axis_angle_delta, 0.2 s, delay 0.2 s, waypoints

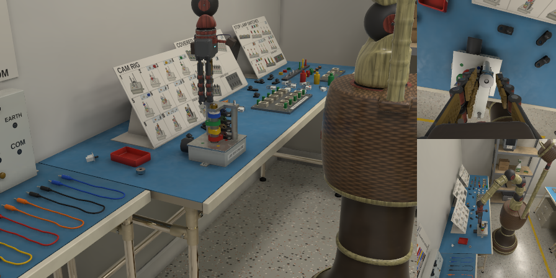R 532 205 194, -1 0 -100, 15 -99 0, 36. Base. Camera -111 1580 615, 40 -85 -35, -91 -42 -2

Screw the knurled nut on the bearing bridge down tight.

position: 0.0 0.0 0.0; rotation: 0.01 0.00 1.00 56.2
base: 0.0 0.1 0.0
